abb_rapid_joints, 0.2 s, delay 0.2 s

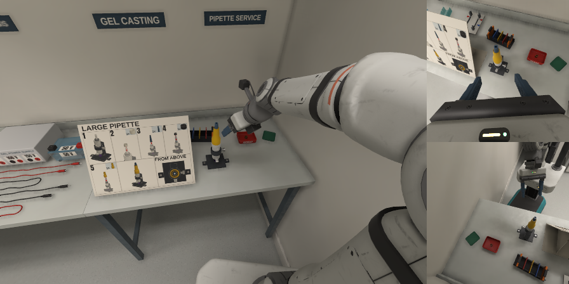R joints -9 -5 123 31 35 129, 502 138 286, 45 37 -81, 64 -77 0, 75. Torso joints 432. Camera 6 159 670, 73 8 -67, 11 -99 0
MoveAbsJ [-9.3,-5.3,122.7,30.5,34.9,128.6], vmax, fine, tool0;
g_MoveTo 74.6;
Set_torso [432.3];

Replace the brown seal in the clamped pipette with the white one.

Stop;
